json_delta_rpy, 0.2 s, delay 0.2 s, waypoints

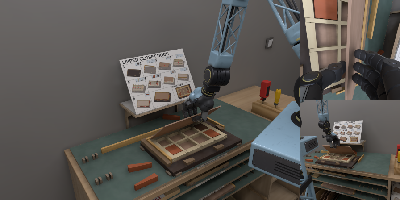R 578 -100 1049, 48 -14 -87, 84 -22 49, 10, tips 0 -16 175, 30 17 178, 0 17 177, -30 16 178. Base. Camera -25 807 1610, 64 -65 -40, -72 -69 -5

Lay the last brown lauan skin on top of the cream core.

{"arm": {"position": {"x": -28.3, "y": 0.7, "z": -50.0}, "rotation": {"roll": 1.1, "pitch": 4.2, "yaw": 0.1}, "grip": 0.20, "thumb": {"thumb_x": 0.0, "thumb_y": -15.8, "thumb_z": 0.7}, "index": {"index_x": 0.0, "index_y": 7.8, "index_z": 0.6}, "middle": {"middle_x": 0.0, "middle_y": 8.7, "middle_z": 0.6}, "ring": {"ring_x": 0.0, "ring_y": 8.2, "ring_z": 0.1}}, "base": {"forward": 0.4, "left": 0.0, "turn_left": 0.1}}
